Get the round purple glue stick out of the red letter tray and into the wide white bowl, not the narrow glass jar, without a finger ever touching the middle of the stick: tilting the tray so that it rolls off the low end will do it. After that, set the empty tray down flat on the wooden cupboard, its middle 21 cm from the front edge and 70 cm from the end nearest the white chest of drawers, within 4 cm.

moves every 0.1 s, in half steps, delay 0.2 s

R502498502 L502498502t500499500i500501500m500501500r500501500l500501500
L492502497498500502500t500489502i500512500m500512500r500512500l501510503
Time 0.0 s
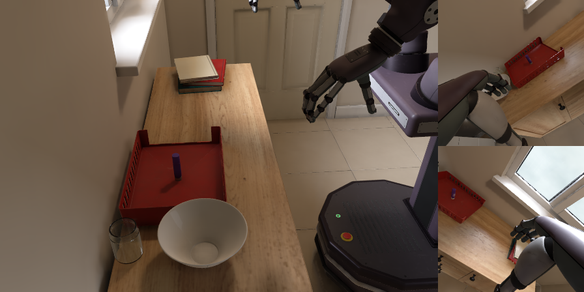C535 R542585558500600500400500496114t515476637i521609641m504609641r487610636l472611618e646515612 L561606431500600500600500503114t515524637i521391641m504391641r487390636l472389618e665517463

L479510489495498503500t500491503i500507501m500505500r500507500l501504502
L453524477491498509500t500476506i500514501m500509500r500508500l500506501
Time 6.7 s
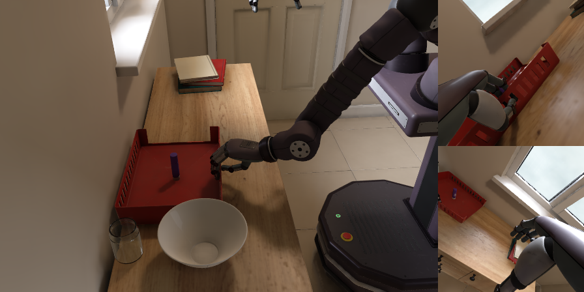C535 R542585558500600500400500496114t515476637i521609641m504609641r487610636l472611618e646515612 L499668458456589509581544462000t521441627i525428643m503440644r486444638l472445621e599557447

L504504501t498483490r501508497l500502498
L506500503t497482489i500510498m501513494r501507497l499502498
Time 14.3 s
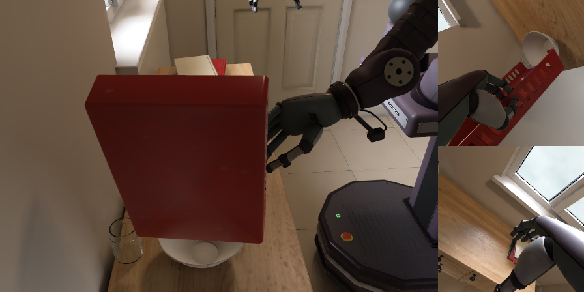C535 R542585558500600500400500496114t515476637i521609641m504609641r487610636l472611618e646515612 L518599376442530424570472435000t522444630i526431643m504442644r487446638l472444621e632528451

L509502520465522517500t494480487i498512498l502511498
L510506518467522517500
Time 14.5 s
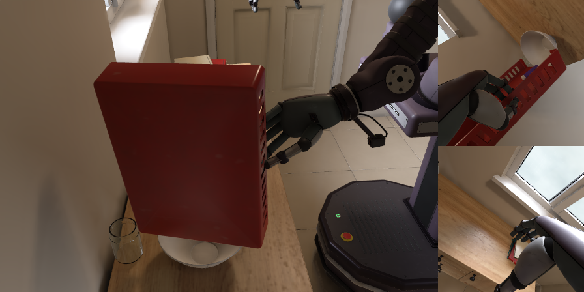C535 R542585558500600500400500496114t515476637i521609641m504609641r487610636l472611618e646515612 L518599378436519426567466434000t522444630i527431643m504441645r486446638l472444620e631528452

L510508514474520514500
L511506510480516511500
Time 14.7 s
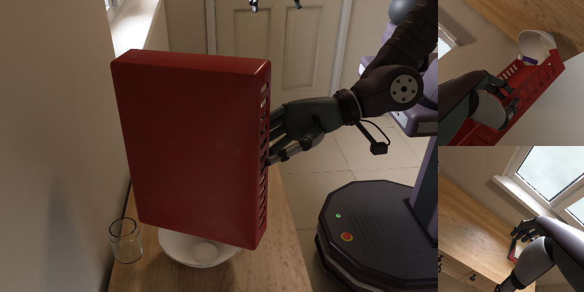C535 R542585558500600500400500496114t515476637i521609641m504609641r487610636l472611618e646515612 L518598380430508429564461433000t522444631i527432643m504442644r487446637l472447620e631528452

L507504505489510508500
hold
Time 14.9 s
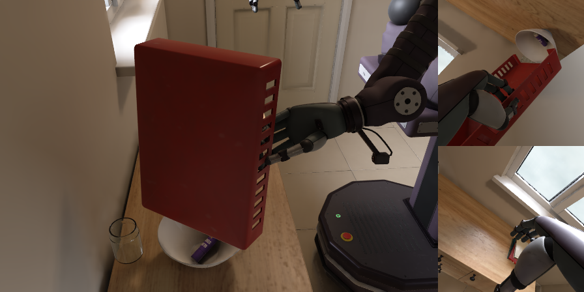C535 R542585558500600500400500496114t515476637i521609641m504609641r487610636l472611618e646515612 L518599381425498433561457433000t521445631i526432644m504442645r487447637l473450620e630529451

hold
L502494502
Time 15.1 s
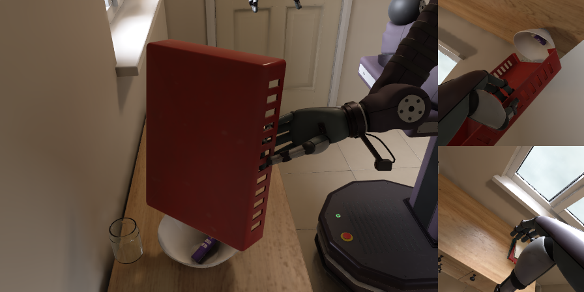C535 R542585558500600500400500496114t515476637i521609641m504609641r487610636l472611618e646515612 L519600382423494437559455433000t521445631i526432644m504442644r487447637l473450620e629530450

hold
L502494502504500503500
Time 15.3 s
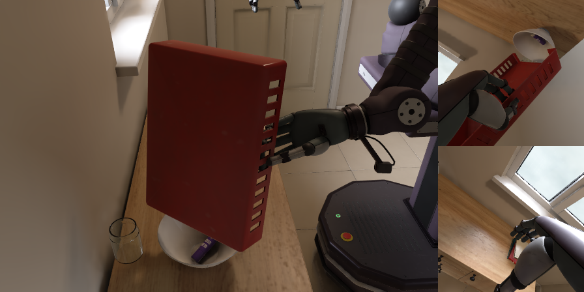C535 R542585558500600500400500496114t515476637i521609641m504609641r487610636l472611618e646515612 L519600382423493437559455433000t521445631i526432644m504441645r487447637l473450620e629530450

L499492508508500501500
L497486518513498496500
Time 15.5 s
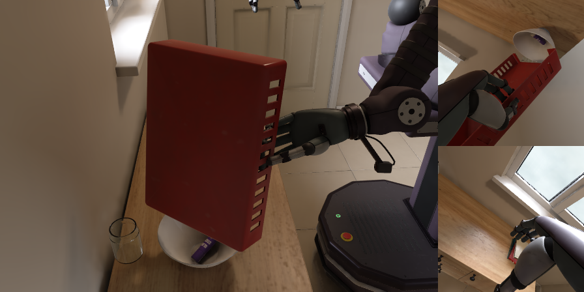C535 R542585558500600500400500496114t515476637i521609641m504609641r487610636l472611618e646515612 L519600382423493437559455433000t521445631i526432644m504442644r487447637l473450620e629530450

L494480540522496491500
L493474564531492484500
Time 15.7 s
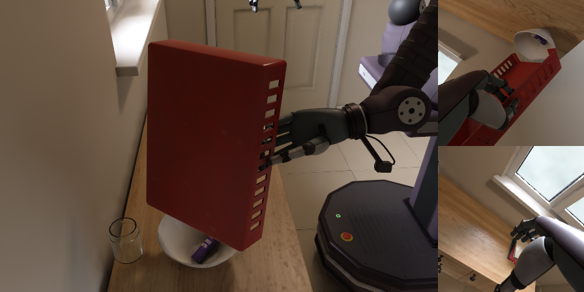C535 R542585558500600500400500496114t515476637i521609641m504609641r487610636l472611618e646515612 L519600382423494437558456432000t521445631i526432644m504442644r487447637l473450620e629530450

L492474580535492483500
L491474586537492481500
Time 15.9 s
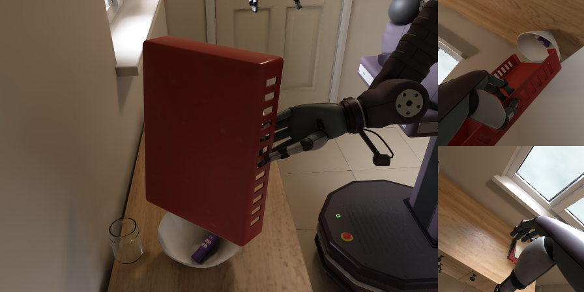C535 R542585558500600500400500496114t515476637i521609641m504609641r487610636l472611618e646515612 L518599385423500436558457430000t521445631i526432644m504442644r487447637l473450620e631528451

L494480584537492481500
L496484584539492482500
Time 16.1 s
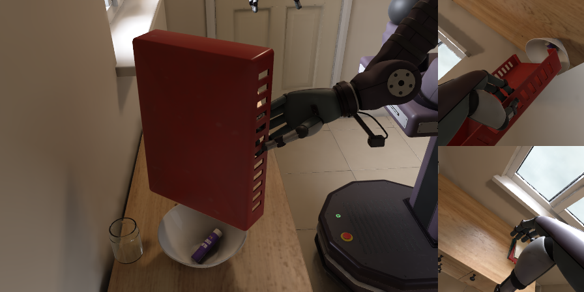C535 R542585558500600500400500496114t515476637i521609641m504609641r487610636l472611618e646515612 L517597391425512434557461428000t521445631i526432644m504442644r487447637l473449620e635525454

L497490587539494484500
L499494587541494484500
